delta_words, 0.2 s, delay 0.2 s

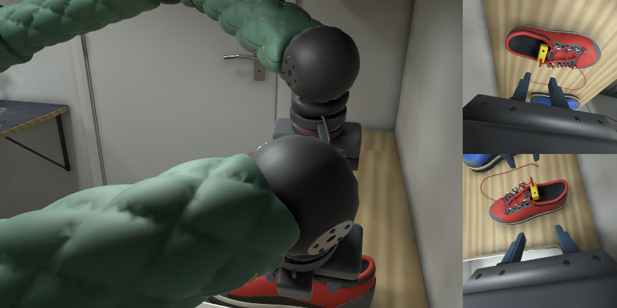R 78 314 379, 15 82 55, 96 0 -27, 60. L 117 286 524, 6 97 23, -97 0 26, 36. Base. Camera 467, 0 38 92, 100 1 0

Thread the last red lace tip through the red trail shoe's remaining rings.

R right 12 up 4 away 16 tipnear 2 ccw 3 tipleft 1 L left 9 down 1 away 19 tipnear 2 tipleft 1 B500500501
